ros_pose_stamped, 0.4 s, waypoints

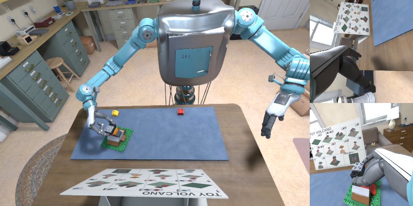R 501 -439 110, 26 78 -58, 95 -32 0, 28, tips 15 17 124, 15 74 125, 6 45 63. L 561 241 156, 28 20 -94, -57 82 0, 96, tips 15 12 123, 21 -106 124, 4 -106 125. Base. Camera 884 -181 685, -68 -6 -73, 1 100 -9
right_pose: {position: {x: 0.5009, y: -0.4393, z: 0.1100}, orientation: {x: -0.720, y: -0.518, z: -0.373, w: 0.271}}
right_gripper: {position: 0.0279}
right_thumb: {thumb_x: 0.0151, thumb_y: 0.0168, thumb_z: 0.1242}
right_index: {index_x: 0.0154, index_y: 0.0738, index_z: 0.1254}
right_middle: {middle_x: 0.0063, middle_y: 0.0455, middle_z: 0.0625}
left_pose: {position: {x: 0.5606, y: 0.2413, z: 0.1563}, orientation: {x: -0.296, y: 0.939, z: 0.053, w: 0.167}}
left_gripper: {position: 0.0960}
left_thumb: {thumb_x: 0.0152, thumb_y: 0.0119, thumb_z: 0.1231}
left_index: {index_x: 0.0212, index_y: -0.1056, index_z: 0.1243}
left_middle: {middle_x: 0.0041, middle_y: -0.1061, middle_z: 0.1253}
base: {forward: 0.0000, left: 0.0000, turn_left: 0.000}

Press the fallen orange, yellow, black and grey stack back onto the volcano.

right_pose: {position: {x: 0.5008, y: -0.4392, z: 0.1101}, orientation: {x: -0.720, y: -0.519, z: -0.372, w: 0.271}}
right_gripper: {position: 0.0388}
right_thumb: {thumb_x: 0.0152, thumb_y: 0.0074, thumb_z: 0.1243}
right_index: {index_x: 0.0150, index_y: 0.0837, index_z: 0.1255}
right_middle: {middle_x: 0.0063, middle_y: 0.0445, middle_z: 0.0660}
left_pose: {position: {x: 0.5610, y: 0.2412, z: 0.1564}, orientation: {x: -0.296, y: 0.939, z: 0.053, w: 0.167}}
base: {forward: 0.0001, left: 0.0001, turn_left: 0.000}
